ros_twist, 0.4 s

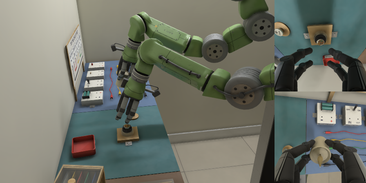R 498 -360 136, 35 -13 -93, 0 -99 14, 22, tips 19 -19 145, 18 19 146, -18 21 145, -18 -21 145. L 519 -97 96, 42 -4 -91, 11 99 1, 38, tips 18 27 147, 18 -27 146, -18 -27 146, -18 27 146. Base. Camera 540 681 569, -9 -89 -44, -99 12 -5

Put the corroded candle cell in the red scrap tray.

right_twist: {linear: {x: -0.002, y: -0.052, z: 0.000}, angular: {x: -0.04, y: -0.04, z: -0.09}}
right_gripper: {position: 0.007}
right_thumb: {thumb_x: 0.000, thumb_y: 0.000, thumb_z: 0.000}
right_index: {index_x: 0.000, index_y: 0.000, index_z: 0.000}
right_middle: {middle_x: 0.000, middle_y: 0.000, middle_z: 0.000}
right_ring: {ring_x: 0.000, ring_y: 0.000, ring_z: 0.000}
left_twist: {linear: {x: -0.002, y: -0.001, z: -0.019}, angular: {x: 0.00, y: 0.00, z: 0.00}}
left_gripper: {position: 0.038}
left_thumb: {thumb_x: 0.000, thumb_y: 0.000, thumb_z: 0.000}
left_index: {index_x: 0.000, index_y: 0.000, index_z: 0.000}
left_middle: {middle_x: 0.000, middle_y: 0.000, middle_z: 0.000}
left_ring: {ring_x: 0.000, ring_y: 0.000, ring_z: 0.000}
cmd_vel: {linear: {x: 0.000, y: 0.000}, angular: {z: 0.000}}
